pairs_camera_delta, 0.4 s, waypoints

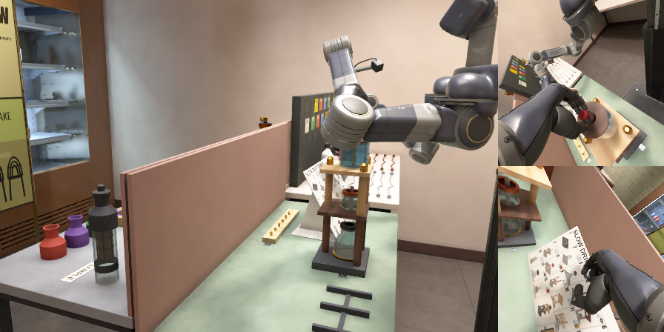R 363 -36 1528, -1 98 21, -94 6 -33, 11, tips 18 29 107, 18 65 108, 6 43 74, -10 40 66, -22 39 59. L 318 -120 1159, -1 98 21, -64 15 -75, 17, tips 16 -30 124, 24 -62 125, 6 -62 125, -10 -41 62, -22 -40 56. Base. Camera 559, 1 -98 -21

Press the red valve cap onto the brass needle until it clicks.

R: position x=+0 y=+0 z=+0 grip=+1 thumb thumb_x=+0 thumb_y=+0 thumb_z=+0 index index_x=+0 index_y=-1 index_z=+0 middle middle_x=+0 middle_y=+0 middle_z=+0 ring ring_x=+0 ring_y=+0 ring_z=+0 little little_x=+0 little_y=+0 little_z=+0 | L: position x=-5 y=-38 z=-27 rotation rx=+0.2 ry=-0.3 rz=-0.2 grip=+17 thumb thumb_x=+0 thumb_y=+8 thumb_z=+0 index index_x=+0 index_y=-10 index_z=+0 middle middle_x=+0 middle_y=-10 middle_z=+0 ring ring_x=+0 ring_y=+1 ring_z=+1 little little_x=+0 little_y=+0 little_z=+2 | base forward=+0 left=+0 turn_left=+0.0
